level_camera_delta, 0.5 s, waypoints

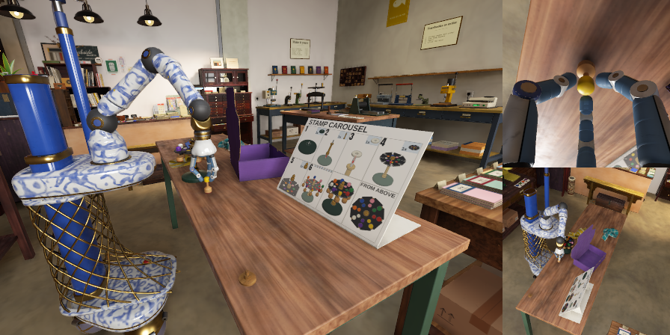R -182 308 829, 0 100 -1, 92 0 40, 28, tips 0 -22 147, 19 11 146, -19 11 147. Base. Camera 1191, -1 32 95, 100 4 0

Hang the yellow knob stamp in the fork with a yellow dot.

R500500500500500500476t500506500i494496501m505497500 B500500500
